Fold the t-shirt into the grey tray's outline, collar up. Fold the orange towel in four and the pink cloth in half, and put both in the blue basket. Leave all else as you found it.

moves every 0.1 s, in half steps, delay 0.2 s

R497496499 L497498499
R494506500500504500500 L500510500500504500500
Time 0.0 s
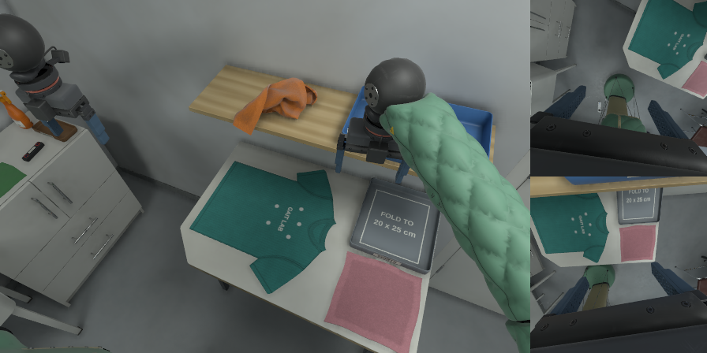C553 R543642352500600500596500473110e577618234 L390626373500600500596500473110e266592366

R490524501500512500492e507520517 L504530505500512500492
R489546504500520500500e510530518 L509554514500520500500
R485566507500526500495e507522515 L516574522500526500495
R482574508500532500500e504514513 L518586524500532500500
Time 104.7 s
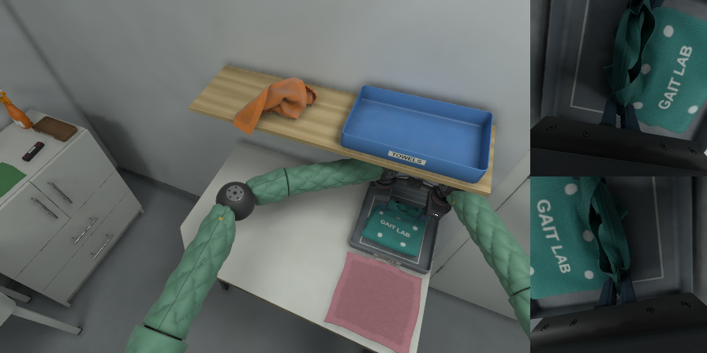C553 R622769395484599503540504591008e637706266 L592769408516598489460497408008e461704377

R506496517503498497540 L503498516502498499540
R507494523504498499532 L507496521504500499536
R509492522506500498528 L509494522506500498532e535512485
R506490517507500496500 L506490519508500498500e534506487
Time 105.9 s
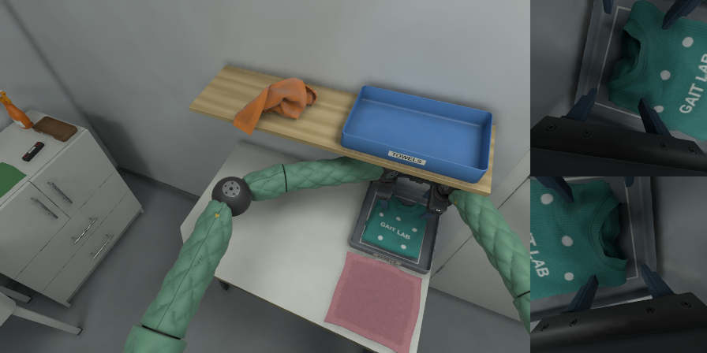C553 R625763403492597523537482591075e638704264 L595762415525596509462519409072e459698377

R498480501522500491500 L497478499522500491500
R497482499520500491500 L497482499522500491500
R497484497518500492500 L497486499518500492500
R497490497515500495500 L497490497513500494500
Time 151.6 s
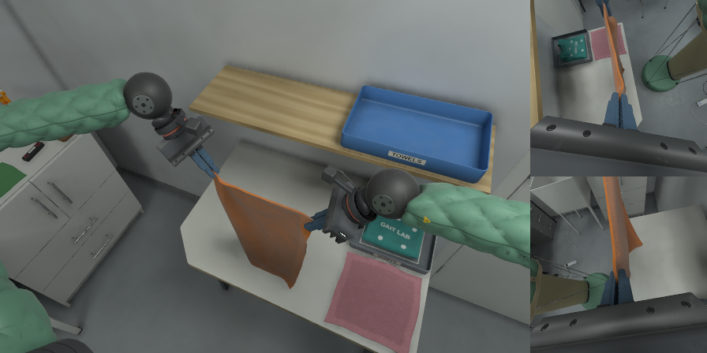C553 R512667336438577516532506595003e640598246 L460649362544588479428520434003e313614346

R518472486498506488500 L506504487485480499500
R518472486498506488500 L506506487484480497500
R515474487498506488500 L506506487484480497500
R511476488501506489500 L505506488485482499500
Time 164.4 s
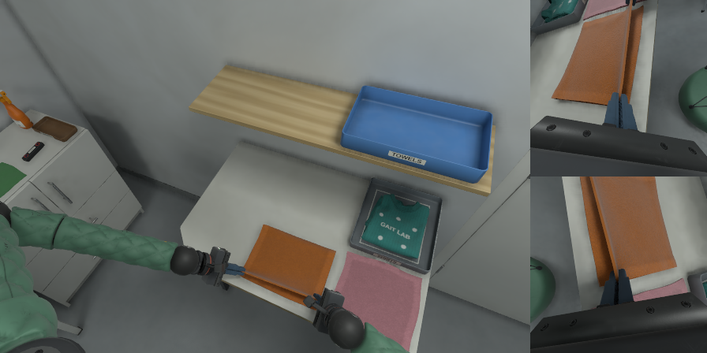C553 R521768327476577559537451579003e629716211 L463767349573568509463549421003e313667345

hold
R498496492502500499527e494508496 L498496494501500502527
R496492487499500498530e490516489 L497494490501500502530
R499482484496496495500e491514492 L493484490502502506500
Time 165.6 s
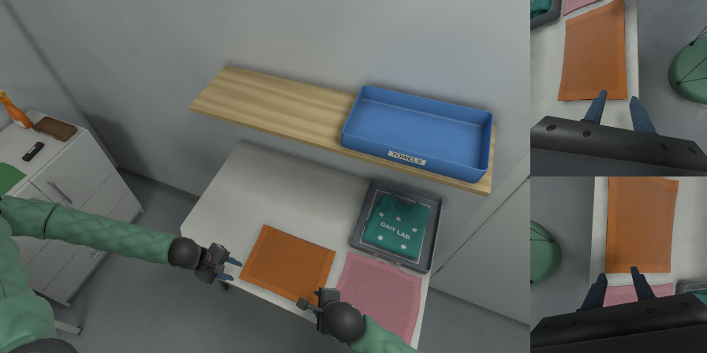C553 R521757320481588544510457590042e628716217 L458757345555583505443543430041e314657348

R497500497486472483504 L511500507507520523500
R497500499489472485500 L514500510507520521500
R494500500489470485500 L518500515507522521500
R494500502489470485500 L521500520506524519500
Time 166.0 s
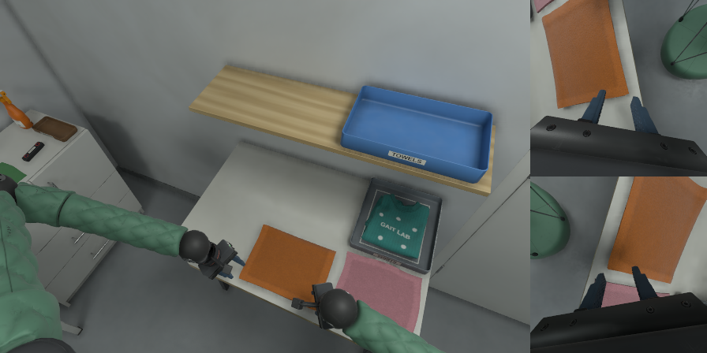C553 R520758320486594532484466593046e628713227 L459758347541591503426535442045e323655357

R492502502489468487500e495482556 L524500524506524519503
R489502506488468489500 L529502526506524517500
R490502507488468489503 L533502529504526518504
R489502510491468490500 L536502535504528518500e585480548
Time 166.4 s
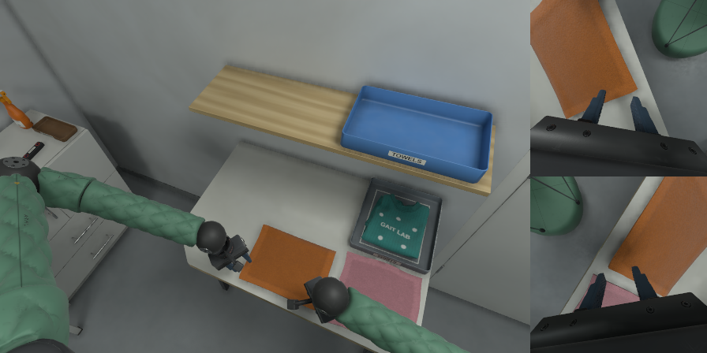C553 R519758321491597521459477588046e627710238 L464758352527596501413525458045e336652366

R487504513491468490500 L541504535505526515500e584480544
R486506515491468492500 L544504538504528513500
R487506517491468492500 L548504543504528513500
R483506520492466494500 L553506548502530514500
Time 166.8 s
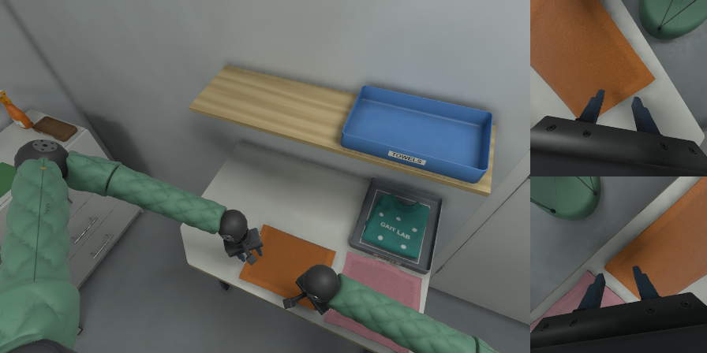C553 R516759323494599512440487579049e624707250 L471760359516599499404515476049e352649376

R484508522492466496500 L554508550502530512500
R484508522494468496500 L554506550502528508500e586492525
R486508521496472495500 L550506545502526508500
R489506518497478497500 L541504537502520506500
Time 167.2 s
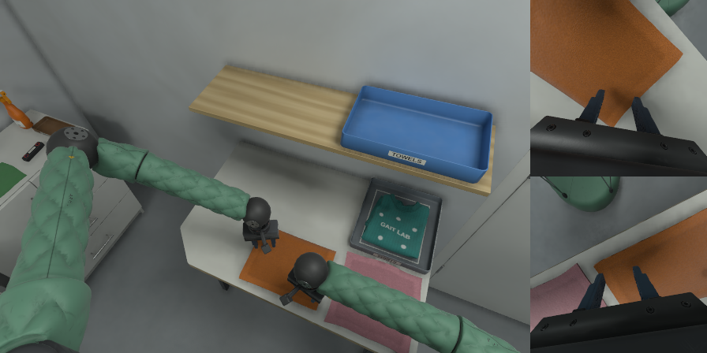C553 R512762328498600503419496558049e620705260 L483762371505600499400505501049e370646383

R491502511497486499500 L527504525501514504500
R496500506500492500500 L514500512503508501500
R498498501
R501498496500500500500
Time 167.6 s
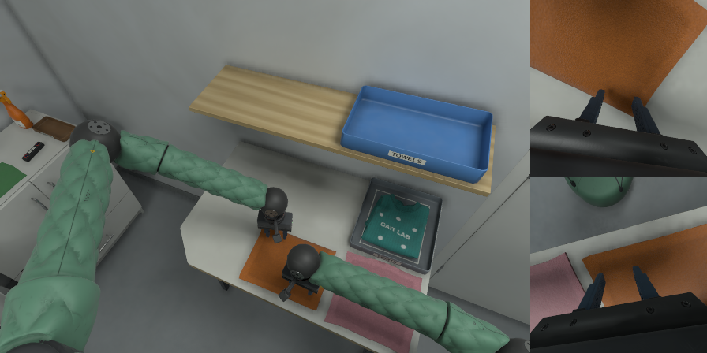C553 R510764333500600500410500544049e617704267 L492764380500600499401500517049e382645386

hold
R499498498
hold
hold
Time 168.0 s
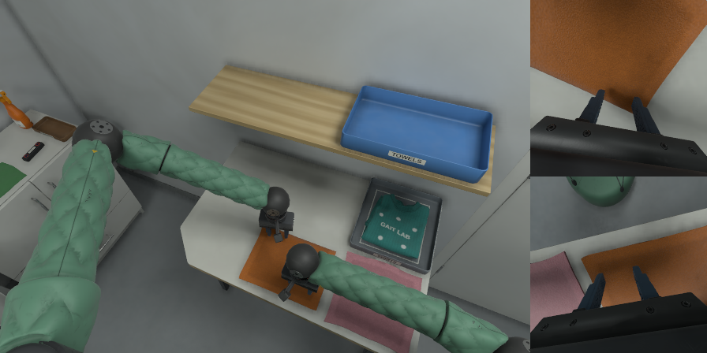C553 R510764333500600500410500543049e617704268 L493764380500600500402500518049e383645386

R500496500
hold
hold
hold
R501518496 L499516498
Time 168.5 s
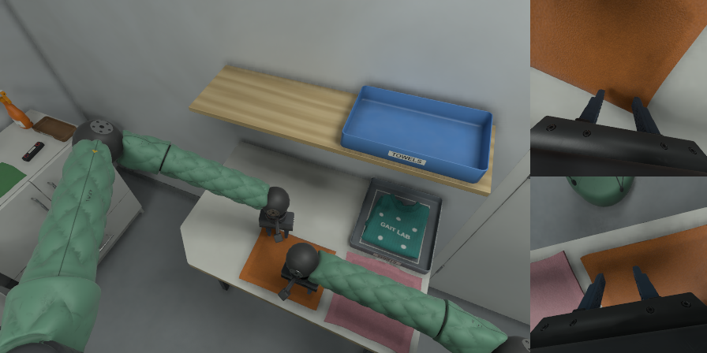C553 R509764334500600500410500543049e616703268 L493764380500600500402500518049e383645386

R501534496e496510499 L499532498
R501532497 L501532497
R500524500 L501524497
R499516498 L501516496
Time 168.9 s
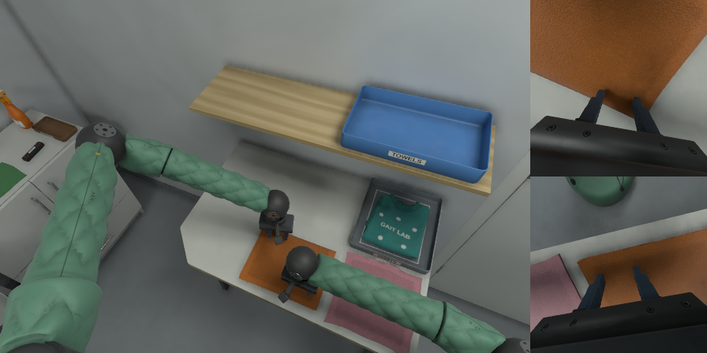C553 R509769333500600500410500543049e616705268 L492769380500600500402500518049e384648386

R501510496 L499510496
hold
R501500497
hold
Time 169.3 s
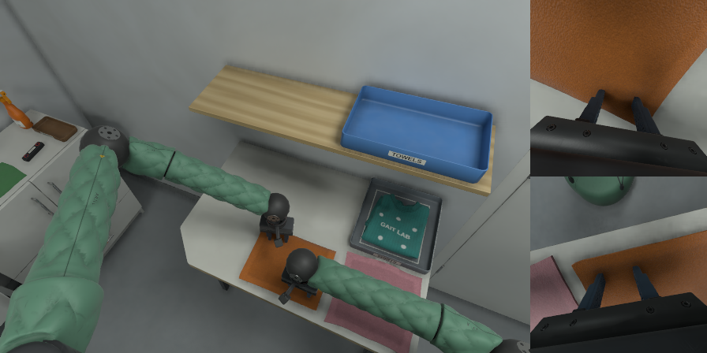C553 R509772333500600500410500543049e616706267 L492772380500600500402500518049e385650386

hold
R500500500500496500500 L495498497500496500500
R501500504500490500500 L487498498500490500500e502504499
R504500507500484500500 L478498497500484500500
R506500511500480500500 L472498497500480500500
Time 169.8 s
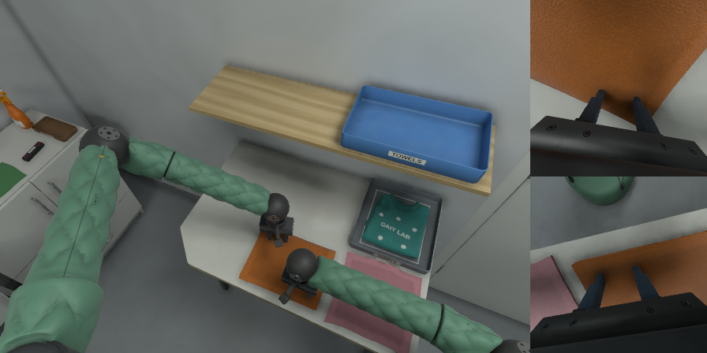C553 R509772334500600500409500542049e615706267 L492772380500600500401500517049e384650386

R506498513500478500500 L471498495500478500500
R506498513500478500500 L472498492500478500500
R506500513500478500500 L472498492501478502500
R508500512502478499500 L476498491501480502500
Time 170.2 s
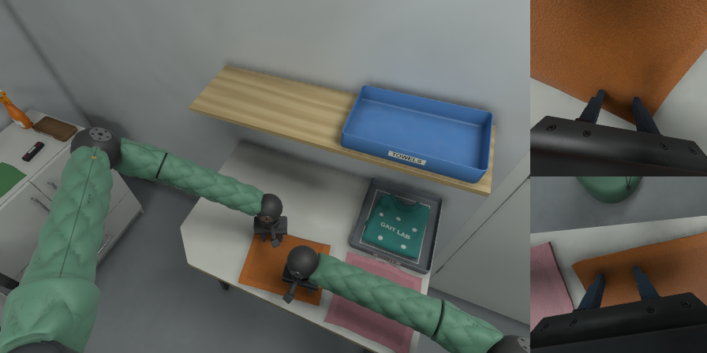C553 R510772335500600499405500530049e616704269 L487772380500600500400500505049e379650384

R508498512502478499500 L479498488500480500500
R508498512500480500500 L479498486500478500500
R508500512500480500500 L479498486500478500500e491504497
R508500512500478500500 L479498486500480500500
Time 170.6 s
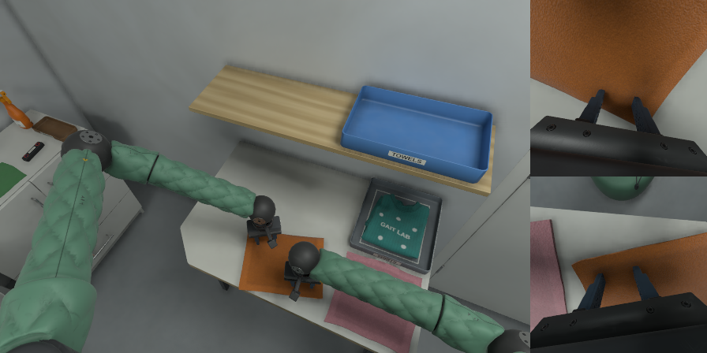C553 R511772339500600500401500512049e616701271 L481772378500600500401500486049e373651383

R509498510501480502500 L483498487500480500500
R509498510501482502500 L485498486500482500500
R507500508502486499500 L489498487501486502500
R506500504502490499500 L493498490501490502500
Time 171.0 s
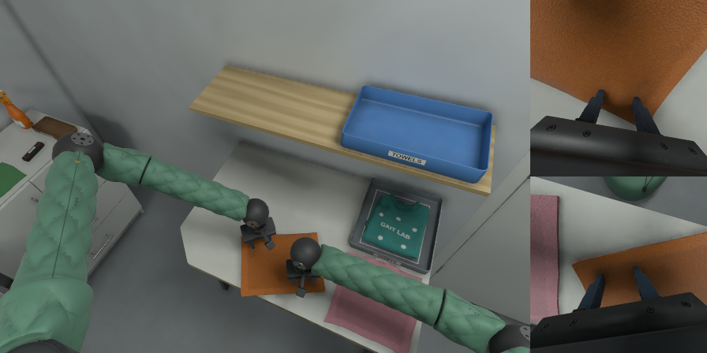C553 R513772341500600499400500498049e617698273 L477772376500600500404500472049e368651382

hold
L499498496
hold
hold
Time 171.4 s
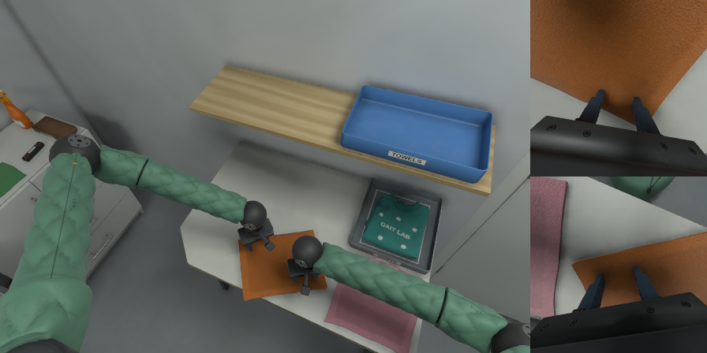C553 R514772343500600500401500489049e617697273 L475772374500600500407500463049e367652381

R503500503500494500500 L496498495500494500500
R505500509500488500500 L494498494500488500500
R509500516500482500500 L490498489500482500500
R511500520500478500500e495482518 L491498484500478500500
R511498522500476500500 L490498482500478500500
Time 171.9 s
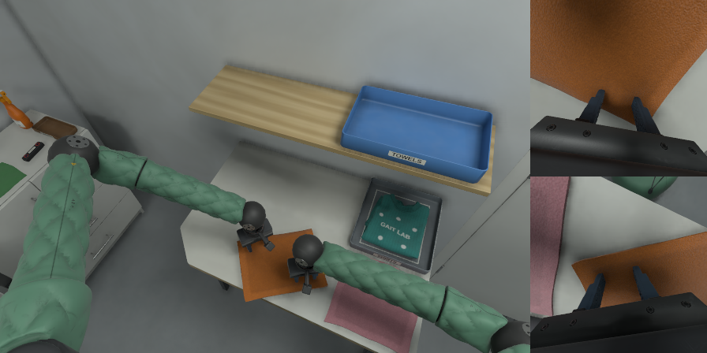C553 R514772344500600500401500484049e617696274 L474772373500600500409500459049e365653380

R511498522500476500500 L489498480500476500500
R509500520502476499500 L489498480500474500500
R506500519502476499500 L491498480500476500500
R505500515500476500500 L490498476500478500500
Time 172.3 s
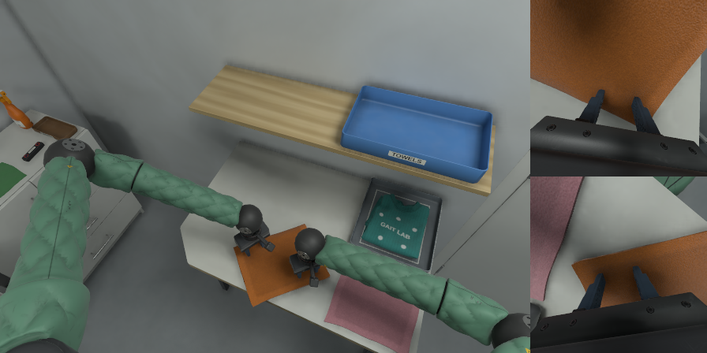C553 R516772349500600499406499467049e617692277 L471772370500600500417500444049e362654379

R504498513500476500500 L490498476500476500500e499508498
R505498515500474500500 L492498475500474500500
R505500515501474502500 L493498473500476500500
R502500514503476501500 L493500471500476500500
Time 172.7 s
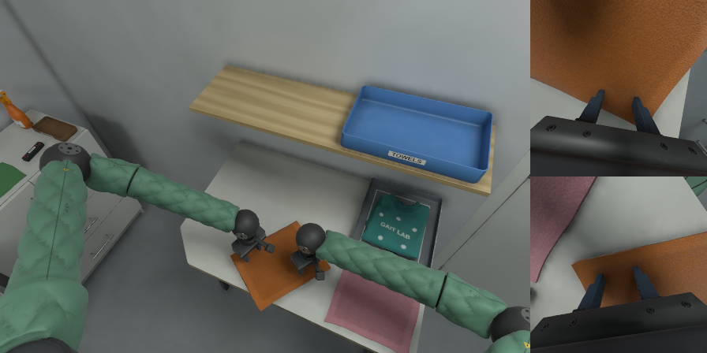C553 R517772353500600499412500452049e616690280 L469772366500600500428500431049e359656378

R500500513502476499500 L495498470500476500500
R498500513500476500500 L498498467500476500500
R497500511500476500500 L498498467501476502500
R497500509500474500500 L498498467501476502500
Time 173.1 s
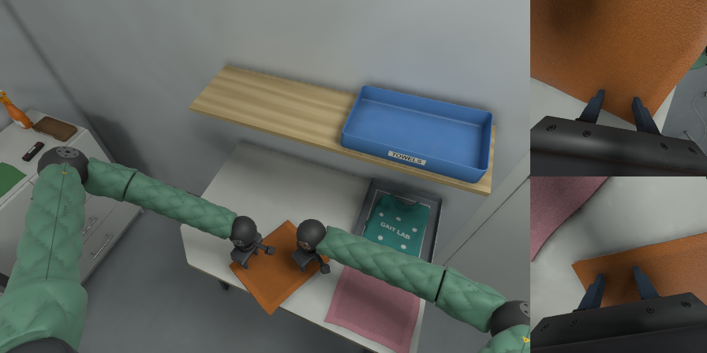C553 R518772356500600500424500435049e615688282 L468772360501600500444500417049e357658377

R495498510500474500500 L497498465500476500500
R492498509502476499500 L497498465500476500500e502512499
R492500507503476501500 L499498465500476500500e504512501
R491500505501478502500 L500498468500478500500e506514500
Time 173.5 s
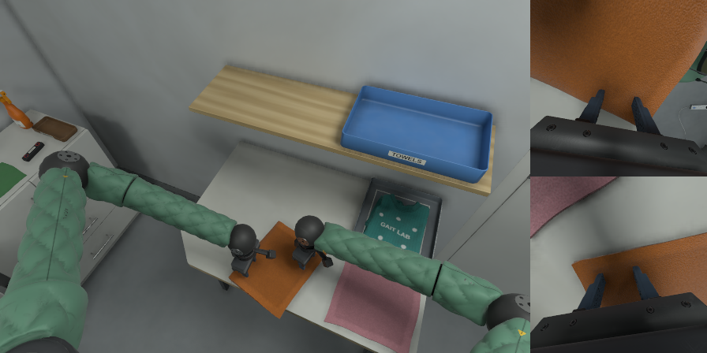C553 R517772359500600499438499422049e614686285 L467772353500600500460500408049e356662376

R491500505500480500500 L501498470498480501500
R492500502500484500500 L501498477500486500500
R494498502500490500500 L499500484500490500500
R496500499500494500500 L501500489
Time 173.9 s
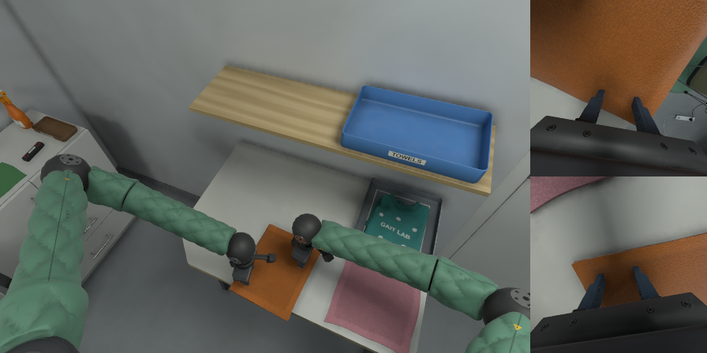C553 R515772361500600500452500412049e612684288 L467772347500600500477500403049e356664375

hold
hold
hold
L499498498
